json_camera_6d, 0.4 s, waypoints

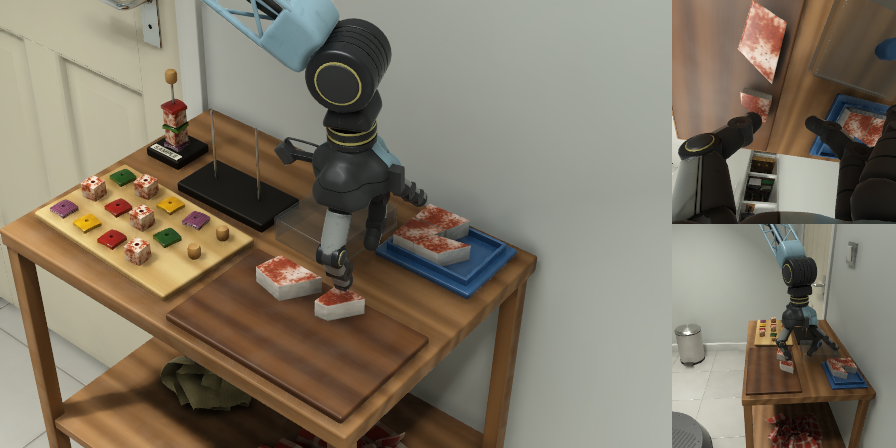R 28 39 1428, 5 78 62, 46 -57 68, 57, tips 0 -42 176, 30 125 157, 0 39 178, -30 125 157. Camera 967, 1 -80 -60
{"arm": {"position": [0.028, 0.039, 1.428], "rotation": [-0.889, -0.251, 0.383, 0.456, -0.571, 0.683], "gripper": 0.057, "thumb": [0.000, -0.042, 0.176], "index": [0.030, 0.125, 0.157], "middle": [0.000, 0.039, 0.178], "ring": [-0.030, 0.125, 0.157]}}

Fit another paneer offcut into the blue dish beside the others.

{"arm": {"position": [0.000, 0.059, 1.402], "rotation": [-0.701, -0.427, 0.571, 0.713, -0.425, 0.557], "gripper": 0.057, "thumb": [0.000, -0.042, 0.176], "index": [0.030, 0.125, 0.157], "middle": [0.000, 0.039, 0.178], "ring": [-0.030, 0.124, 0.157]}}
